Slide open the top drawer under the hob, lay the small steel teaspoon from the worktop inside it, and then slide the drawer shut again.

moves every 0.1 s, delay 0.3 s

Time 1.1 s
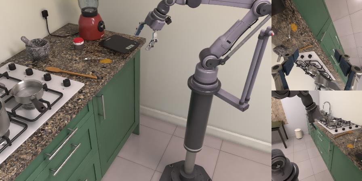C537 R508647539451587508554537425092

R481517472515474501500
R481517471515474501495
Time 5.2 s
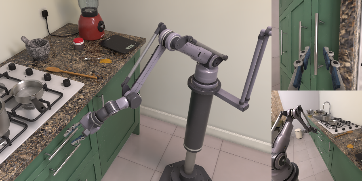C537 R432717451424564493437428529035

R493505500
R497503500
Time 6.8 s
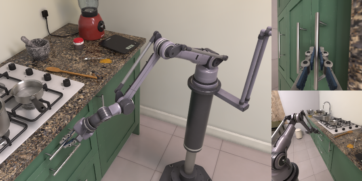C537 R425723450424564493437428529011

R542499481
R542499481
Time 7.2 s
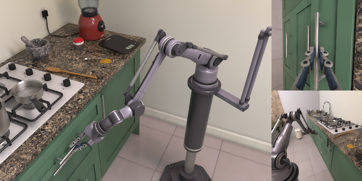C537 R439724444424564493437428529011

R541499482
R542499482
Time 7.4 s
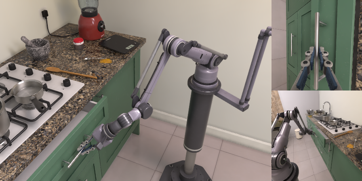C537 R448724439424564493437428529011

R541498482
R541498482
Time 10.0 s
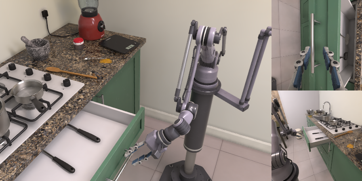C537 R500711422424565493437430532034

R490463534492509498500
R488469540492509498500
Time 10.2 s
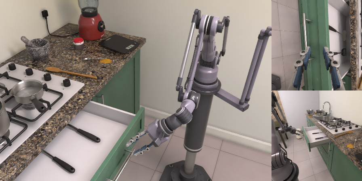C537 R501701427425566494437433539034

R486476544492509498500
R485483547492509498500
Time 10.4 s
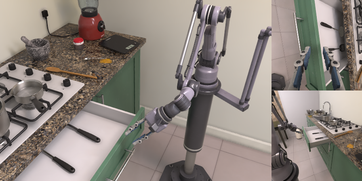C537 R500692433426568495439437547034

R484490548492509499500
R483494549493509499500
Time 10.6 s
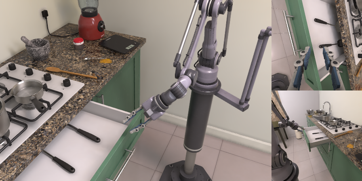C537 R497686443428569496441441555034

R483496550494508498500
R483497549494508498500
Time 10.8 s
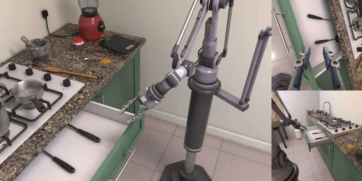C537 R493682453429570496444446562034

R483497549494508499500
R483497550494508499500
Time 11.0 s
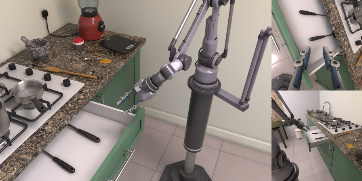C537 R489681464429571497447450569034

R483498549494508498500
R483498549494509498500
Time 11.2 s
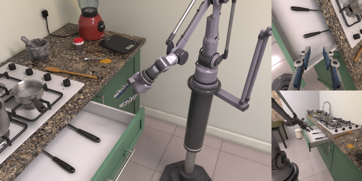C537 R485680475430572498451454574034

R483497549493509499500
R483497549494508499500
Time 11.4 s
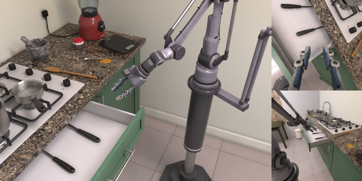C537 R481680486431572499455459579034

R483497549494508498500
R483497549494509498500
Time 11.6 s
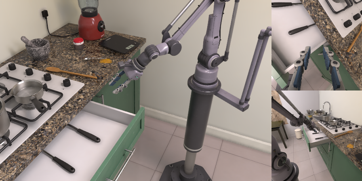C537 R477679497432574499460464584034

R483497550494509499500
R483497549494509499500
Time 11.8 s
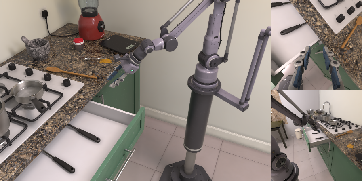C537 R473679508433574500464468588034

R483497549494509499500
R483498549494509498500
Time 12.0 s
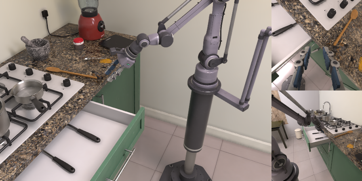C537 R469678519434575500470473592034

R483498549495509498500
R482497550495509499500
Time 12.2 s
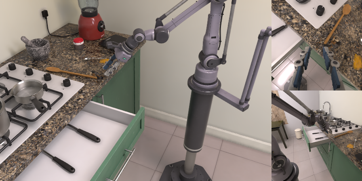C537 R465677530435576501476478595034

R483497550494509499500
R483497549494509499500
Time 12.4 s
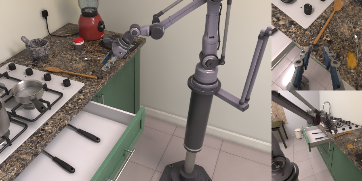C537 R461677541436577501482483597034

R483499548495509499500
R483502548495509499500
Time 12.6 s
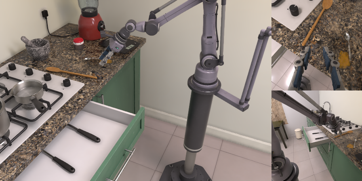C537 R457676553437578502489488599034

R485508545495508499500
R486514540496507499500
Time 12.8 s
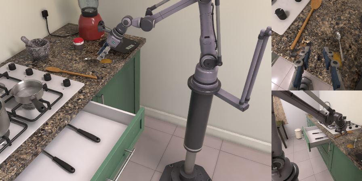C537 R453676563438579503495493600034

R489519531498504499500
R493520523499502500500
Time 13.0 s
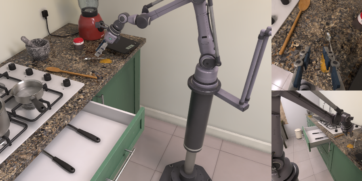C537 R450677574439579504502497600034

R496516513
R498511507
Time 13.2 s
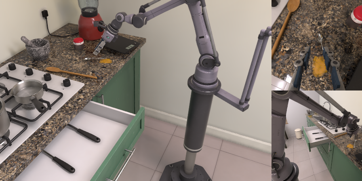C537 R447680582440580504506500600034

R500506503
hold
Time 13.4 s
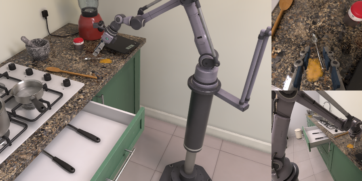C537 R445685587440580504507500600034

hold
hold
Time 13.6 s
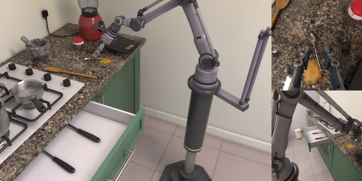C537 R445687588440580504507500600034

R500501500500500499500
R500503500500499498500
R500505500500498497500
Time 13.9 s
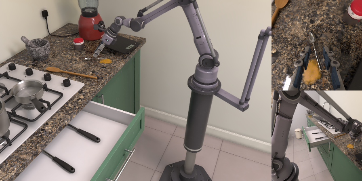C537 R445687588440580504507500600034

R501505500500498497500
R501505500500498497500
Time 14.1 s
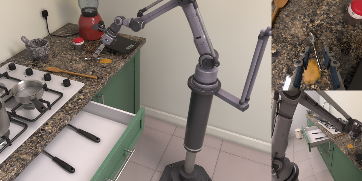C537 R445687588441580504507500600034

R500505500
R500506500
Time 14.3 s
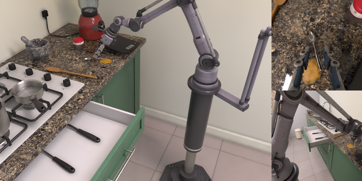C537 R445688588442582503505500600034

R501506500499500499500
R501505500
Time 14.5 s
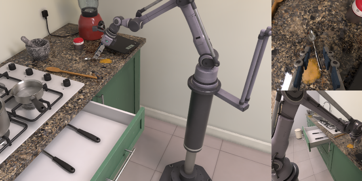C537 R445689588444583502504500600034

R500505500500500500500
R500505500
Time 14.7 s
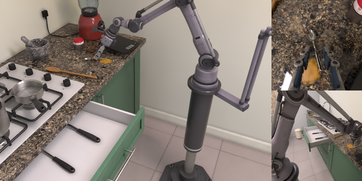C537 R445691588444583502504500600034

R500505500
R500506500
